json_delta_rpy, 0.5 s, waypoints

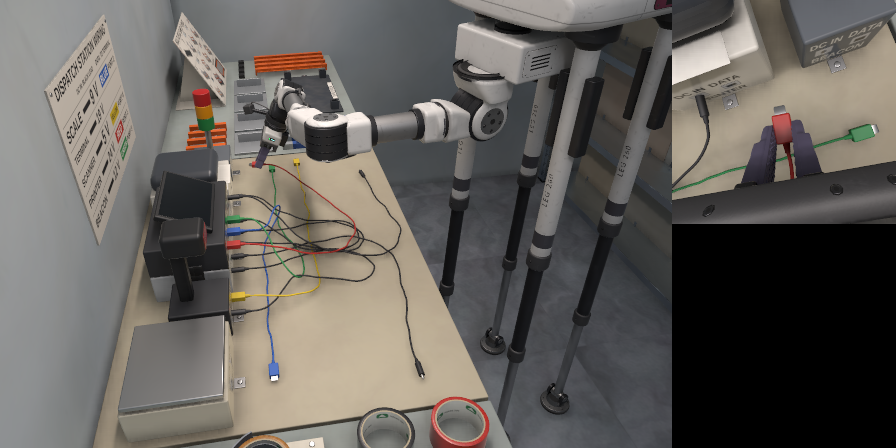R 614 -459 907, 40 -20 -90, -44 -90 0, 18. Base. Camera 1073 865 1649, -38 -72 -57, -88 48 -2

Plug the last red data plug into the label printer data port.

{"arm": {"position": {"x": 25.1, "y": -4.6, "z": -13.4}, "rotation": {"roll": -0.1, "pitch": 0.0, "yaw": 6.4}, "grip": 0.00}, "base": {"forward": -0.2, "left": 0.2, "turn_left": 0.0}}
